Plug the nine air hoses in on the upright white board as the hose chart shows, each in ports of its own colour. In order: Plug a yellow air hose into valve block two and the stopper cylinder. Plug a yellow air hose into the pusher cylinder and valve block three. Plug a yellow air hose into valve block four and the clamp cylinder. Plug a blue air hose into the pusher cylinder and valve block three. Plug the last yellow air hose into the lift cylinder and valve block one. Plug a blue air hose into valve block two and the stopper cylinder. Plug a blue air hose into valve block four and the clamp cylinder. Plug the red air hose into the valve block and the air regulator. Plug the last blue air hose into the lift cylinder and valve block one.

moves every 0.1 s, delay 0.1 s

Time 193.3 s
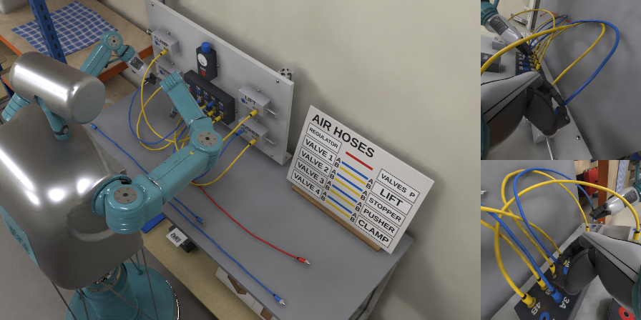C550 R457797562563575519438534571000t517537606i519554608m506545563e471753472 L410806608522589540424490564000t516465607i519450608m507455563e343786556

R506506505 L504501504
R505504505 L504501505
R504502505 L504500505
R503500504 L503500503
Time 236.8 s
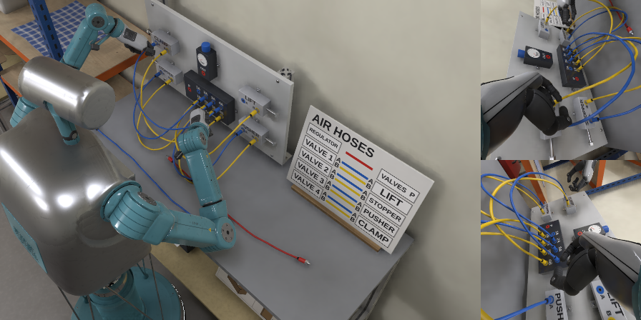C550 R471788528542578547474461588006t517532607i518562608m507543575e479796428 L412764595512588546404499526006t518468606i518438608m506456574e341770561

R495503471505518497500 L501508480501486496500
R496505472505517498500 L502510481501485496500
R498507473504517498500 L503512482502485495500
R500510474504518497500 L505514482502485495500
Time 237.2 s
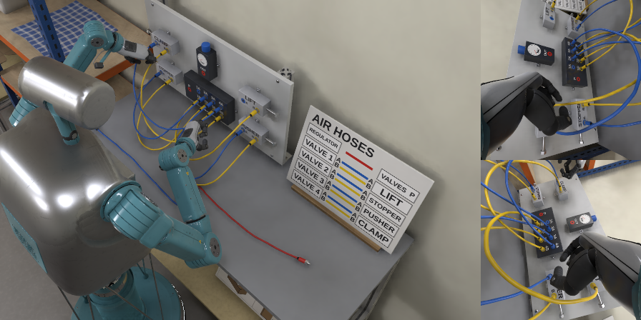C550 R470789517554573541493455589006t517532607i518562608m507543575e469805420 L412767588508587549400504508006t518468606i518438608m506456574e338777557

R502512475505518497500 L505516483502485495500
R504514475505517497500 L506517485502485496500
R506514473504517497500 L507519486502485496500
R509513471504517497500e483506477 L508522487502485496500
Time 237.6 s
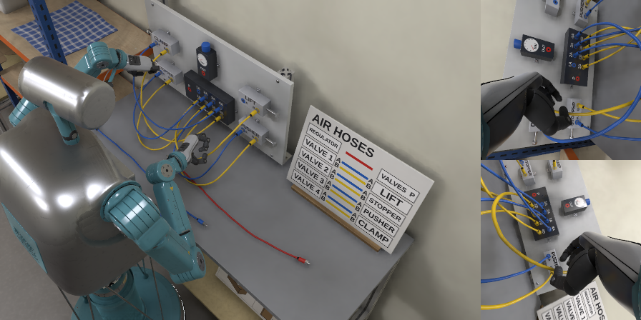C550 R471794503567568530516447584006t517532607i518562608m507543575e458811411 L414775580501584554402513483006t518468606i518438608m506456574e338784553

R510511472505516497500e487503478 L508523488502487496500
R511510474504515497500e489502480 L508521490502488496500
R510508479503512498500 L506517492502491497500
R507505486502508498500 L504512495501494498500
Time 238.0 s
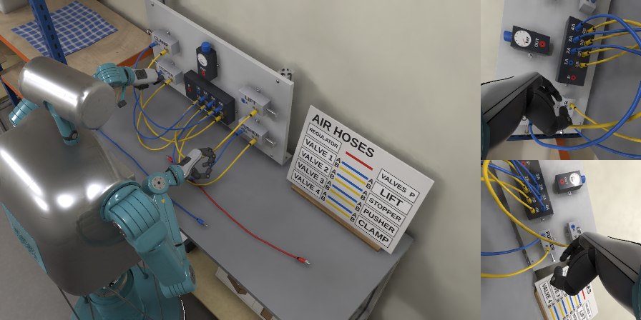C550 R476799491575564518532441574006t517532607i518562608m507543575e452812402 L417784575496583556408519465006t518468606i518438608m506456574e341792547

R504502492501504499500 L502507498500496499500
R502501497 L501503499
L500500500500500500500
hold
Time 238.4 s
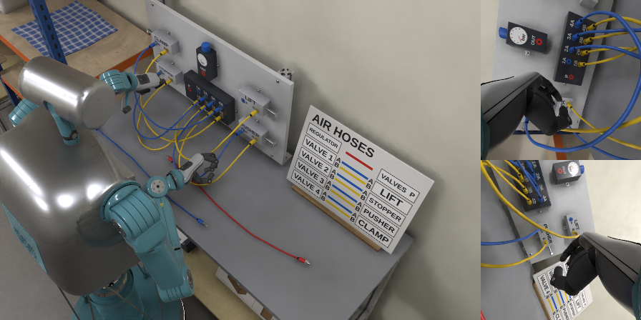C550 R478799488576563515535440572006t517532607i518562608m507543575e450812399 L418786574495583556410521461006t518468606i518438608m506456574e342794544

L500500500
B499499500
B498494500
B495485500
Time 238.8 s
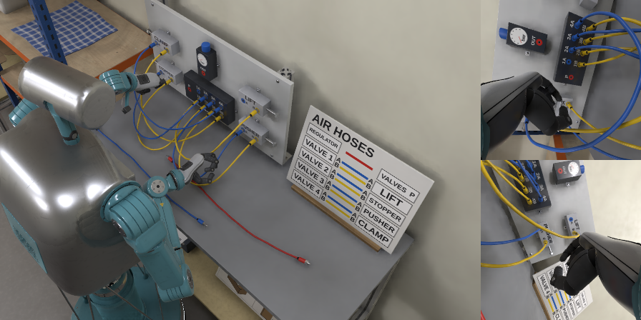C550 R478799488576563515535440572006t517532607i518562608m507543575e450812399 L418786574495583556410521461006t518468606i518438608m506456574e342794544

B491475500
B488465500
B486457500
B484451500
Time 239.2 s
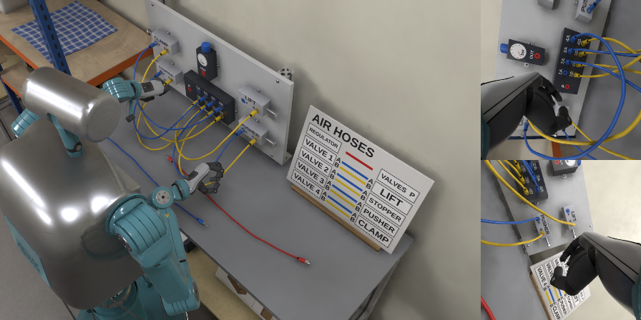C550 R484799476576563515535440572006t517532607i518562608m507543575e455812389 L424786562495583556410521461006t518468606i518438608m506456574e347794534

B482445499
R500500499 B480441499
B479439500
B479439500
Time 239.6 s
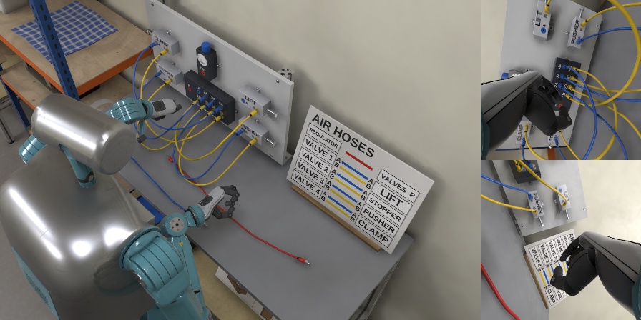C550 R496799452576563515535440572006t517532607i518562608m507543575e467812366 L436786538495583556410521461006t518468606i518438608m506456574e359794512

B480440500
B480442500
B482446500
B484452499
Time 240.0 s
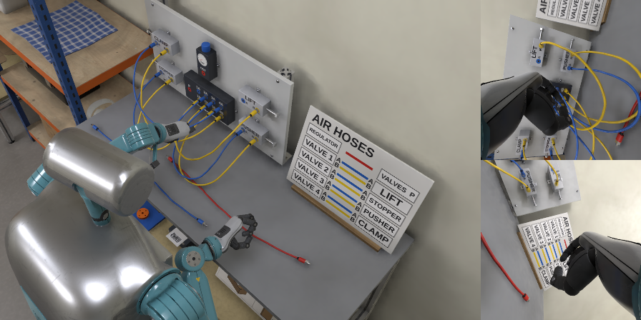C550 R508799427576563515535440572006t517532607i518562608m507543575e479812340 L449786513495583556410521461006t518468606i518438608m506456574e371794486

B486459499
B489467500
B492475500
B495485500
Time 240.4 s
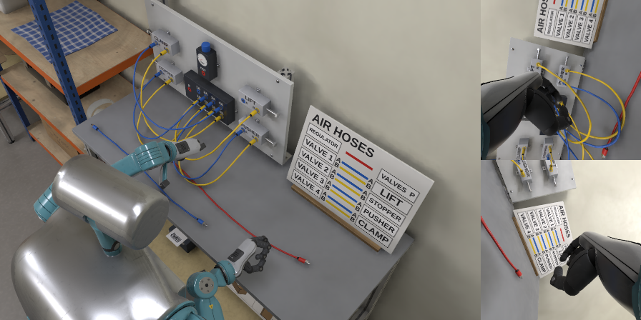C550 R517799410576563515535440572006t517532607i518562608m507543575e488812322 L457786496495583556410521461006t518468606i518438608m506456574e380794468

hold
hold
hold
hold
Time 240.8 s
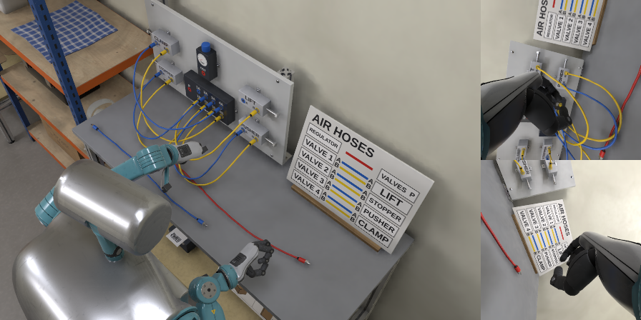C550 R517799409576563515535440572006t517532607i518562608m507543575e490812319 L458786495495583556410521461006t518468606i518438608m506456574e382794465

hold
hold
R500500501
R503502503499500501500 L500501500500499500500
R508505507497500503500 L501503500499497501500
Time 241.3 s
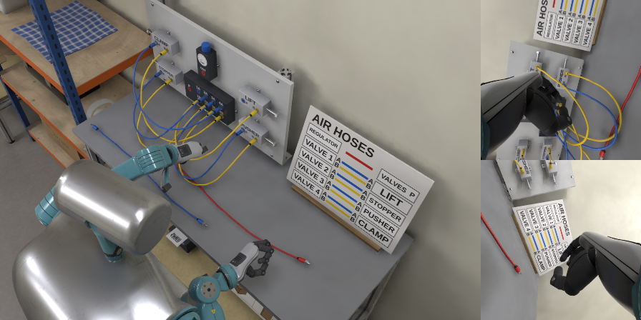C550 R518799408576563515535440572006t517532607i518562608m507543575e490812319 L458786494495583556410521461006t518468606i518438608m506456574e382794465

R514509513494500506500 L502506501498495501500
R519512518492500508500 L503508501497494501500
R524515523490500510500 L502510501497492502500
R528517526489500512500 L502510501497490502500
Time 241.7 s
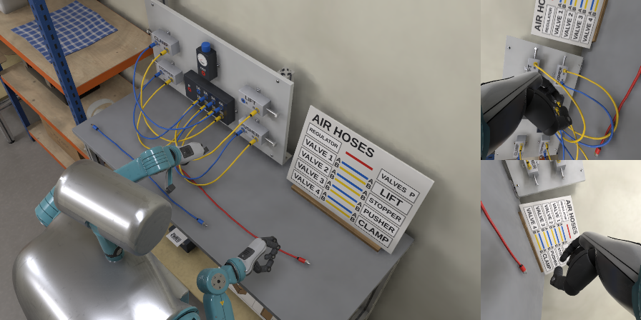C550 R523803413571569509540449576006t517532607i518562608m507543575e492812325 L459788494490584553413518455006t518468606i518438608m506456574e385795464

R529518527488499512500e523491534 L503511502497489502500
R529518527488499512500e532485533 L503512502496490502500
R528518525489500512500e531482530 L503512501496490502500
R525519521490500511500e528481525 L503510501497491502500
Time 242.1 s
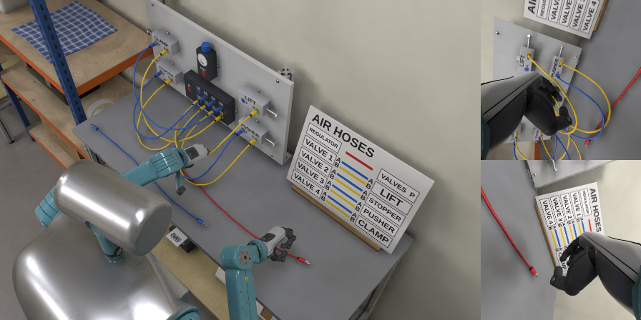C550 R535811424559581496546470583006t517532607i518562608m507543575e501809339 L460793495480586546420513442006t518468606i518438608m506456574e391796463

R518520513491500509500e519486516 L502509501497492502500
R512520505493500507500 L502508501498493501500
R505518498496500505500 L502505501498495501500
R501515493497499504500 L501504500499497501500
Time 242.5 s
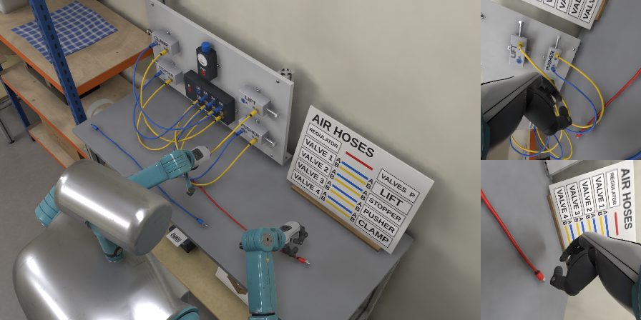C550 R542820430547587484550489586006t517532607i518562608m507543575e509803347 L460797495473588540427509432006t518468606i518438608m506456574e396797461

R499512492 L500502500499498500500
R499508494499500501500 L500501500
hold
hold
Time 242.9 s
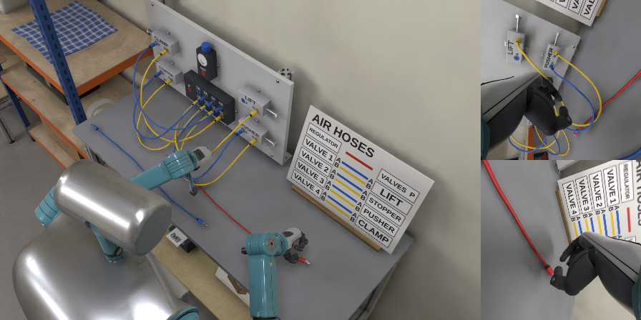C550 R542825427544588482550493587006t517532607i518562608m507543575e508804345 L460798495471588537430507429006t518468606i518438608m506456574e397797461

hold
hold
hold
L500500501
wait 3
R500503500
R500507500
R500512501
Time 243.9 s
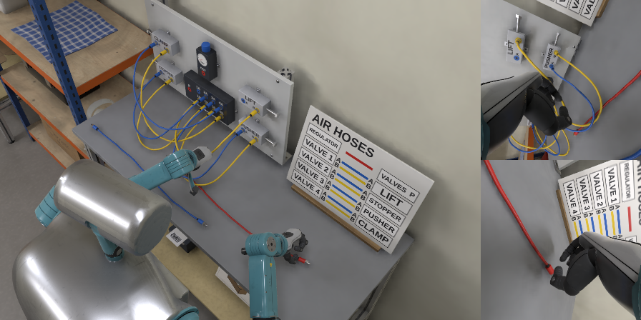C550 R542826427544588482550493586006t517532607i518562608m507543575e508804345 L461798495471588537430507429006t518468606i518438608m506456574e397797461

R500515501501499500500
R500515500
R501513500
R500509500
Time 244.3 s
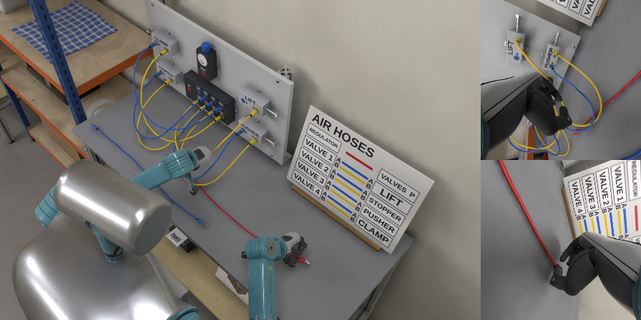C550 R542832427544588483549493587006t517532607i518562608m507543575e507805343 L460798495471588537430507429006t518468606i518438608m506456574e397797461

R500506500
hold
hold
R500502500
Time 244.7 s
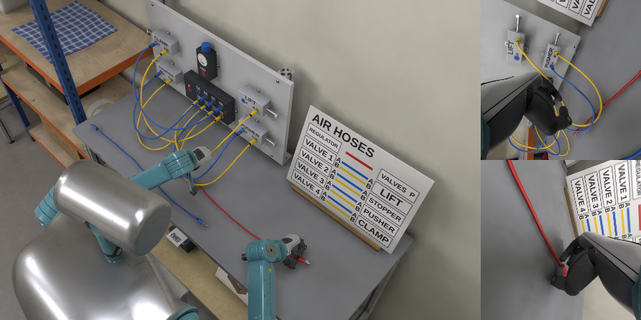C550 R542834427544588483549492587005t517533606i518562608m507543575e507805343 L460798495471588538430507429006t518468606i518438608m506456574e397797461

Rt501499500
Rt502499500
Rt501505500i500495500
Rt501504501i501495500
Ri501495500
R500502500i501495500
Rt501501500i501495500
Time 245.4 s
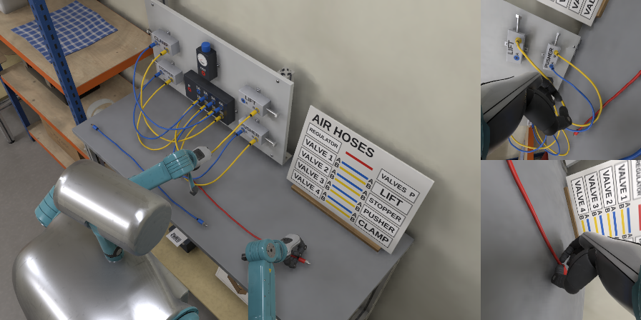C550 R542834427544588483549492587000t517536606i519558608m507543575e507805343 L460798495471588538430507429006t518468606i518438608m506456574e397797461

Ri500495500
Rt501499499i500498499
Rt501504497i501495497m500500497
Rt502509496i502491495
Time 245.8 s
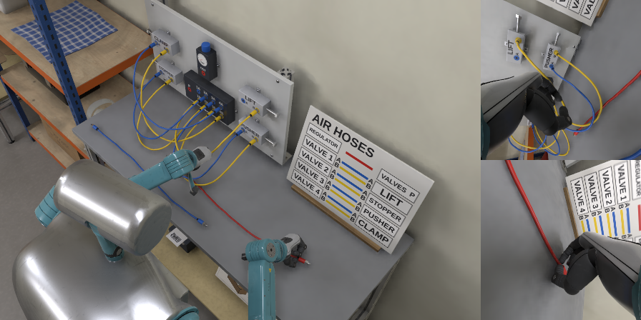C550 R542834427544588483549492587000t517536606i519555608m507543575e507805343 L460798495471588537430507429006t518468606i518438608m506456574e397797461

Rt502510496i502490495m500500497
R500501499i501491495m500500497
R500500499i501491495m500500497
R500496499t501509495m500500497
